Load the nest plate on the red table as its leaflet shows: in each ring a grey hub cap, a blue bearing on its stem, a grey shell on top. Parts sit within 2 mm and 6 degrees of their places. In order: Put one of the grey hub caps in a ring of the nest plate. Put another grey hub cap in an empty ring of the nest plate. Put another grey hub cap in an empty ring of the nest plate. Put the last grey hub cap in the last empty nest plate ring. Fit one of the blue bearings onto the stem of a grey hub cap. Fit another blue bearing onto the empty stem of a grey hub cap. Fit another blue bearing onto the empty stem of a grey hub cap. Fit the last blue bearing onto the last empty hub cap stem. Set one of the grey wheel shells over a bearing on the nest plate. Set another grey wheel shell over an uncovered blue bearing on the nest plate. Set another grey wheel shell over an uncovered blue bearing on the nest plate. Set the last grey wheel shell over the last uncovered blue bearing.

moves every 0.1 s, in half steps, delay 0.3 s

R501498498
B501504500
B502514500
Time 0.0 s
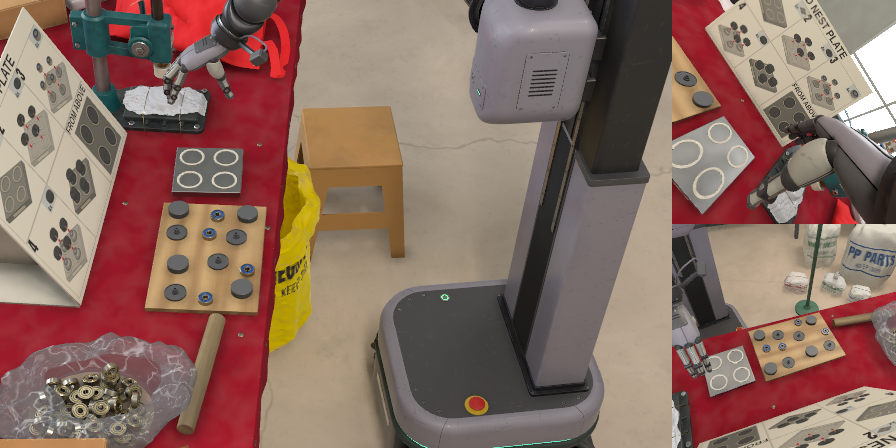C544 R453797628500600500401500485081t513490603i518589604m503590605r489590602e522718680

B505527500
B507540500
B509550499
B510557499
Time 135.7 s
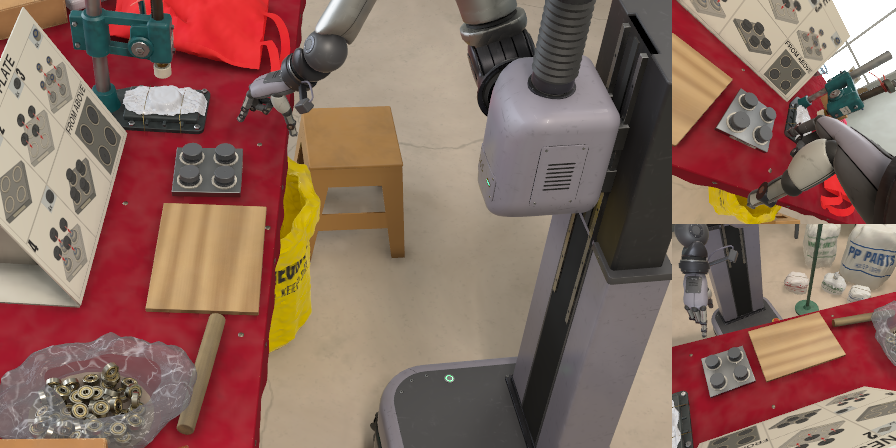C544 R482804621500600503406499535059t512490603i513587604m505536562r492534555e545700630

R500498497
hold
hold
hold
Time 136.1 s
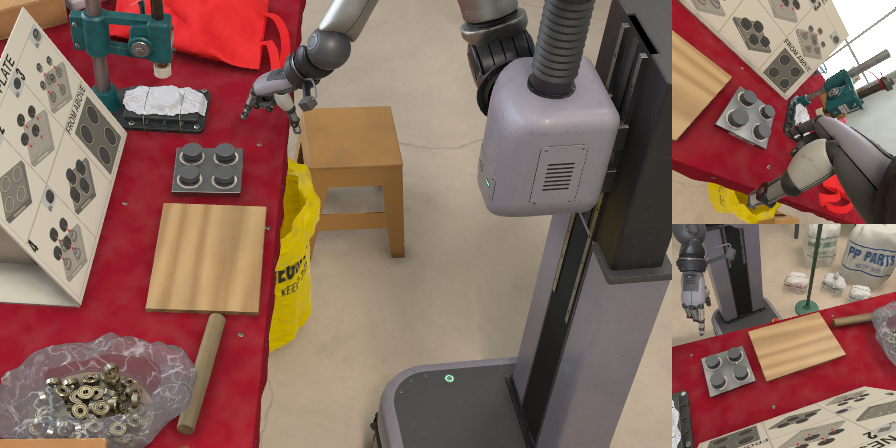C544 R483804621500600503406499535059t512490603i513587604m505536562r492534555e545700631

hold
hold
hold
hold
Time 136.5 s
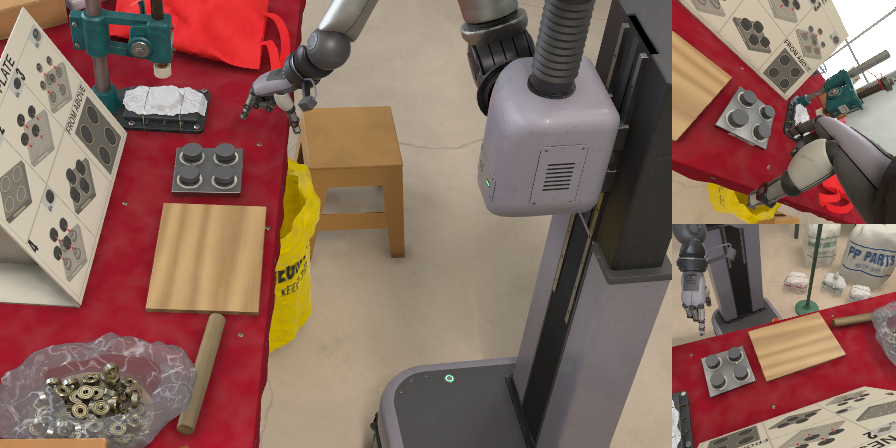C544 R482804621500600503406499535059t512490603i513588604m505536562r492534555e545700631

hold
hold
hold
hold
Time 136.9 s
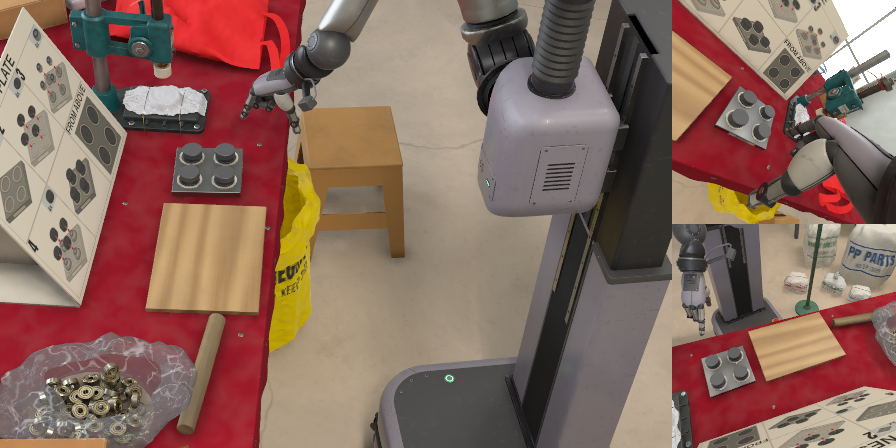C544 R482804621500600503406499535060t512490603i513588604m505536562r492534555e545700631

hold
hold
hold
hold
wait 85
done
